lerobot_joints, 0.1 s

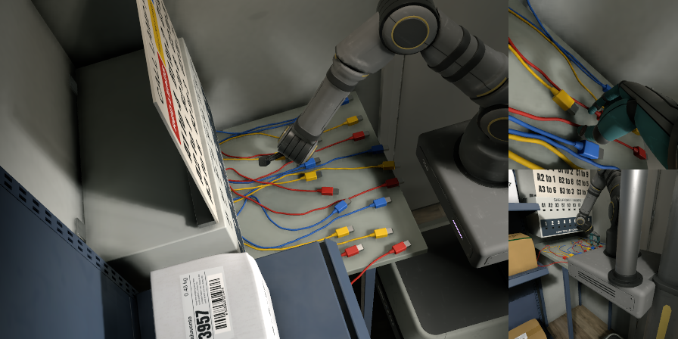R joints 35 41 24 110 -69 58 140, 417 -197 855, -1 0 -100, -23 -97 1, 13, tips 12 22 104, 13 58 105, 5 36 59. Torso joints 579. Base. Camera 509 484 1883, 2 -55 -84, -96 23 -17
{"j1.pos": 34.9, "j2.pos": 40.7, "j3.pos": 24.2, "j4.pos": 109.7, "j5.pos": -69.1, "j6.pos": 58.5, "j7.pos": 139.6, "grip.pos": 16, "thumb_x.pos": 12.5, "thumb_y.pos": 21.5, "thumb_z.pos": 104.5, "index_x.pos": 12.8, "index_y.pos": 57.9, "index_z.pos": 105.2, "middle_x.pos": 5.3, "middle_y.pos": 36.5, "middle_z.pos": 59.2, "t1.pos": 579.5, "forward.pos": 0.0, "left.pos": 0.0, "turn_left.pos": 0.0}

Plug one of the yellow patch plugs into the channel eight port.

{"j1.pos": 34.1, "j2.pos": 45.7, "j3.pos": 25.1, "j4.pos": 100.2, "j5.pos": -63.3, "j6.pos": 67.2, "j7.pos": 128.1, "grip.pos": 17, "thumb_x.pos": 12.6, "thumb_y.pos": 21.0, "thumb_z.pos": 104.5, "index_x.pos": 12.2, "index_y.pos": 57.2, "index_z.pos": 105.2, "middle_x.pos": 5.3, "middle_y.pos": 36.5, "middle_z.pos": 61.1, "t1.pos": 579.4, "forward.pos": 0.1, "left.pos": -0.1, "turn_left.pos": 0.0}
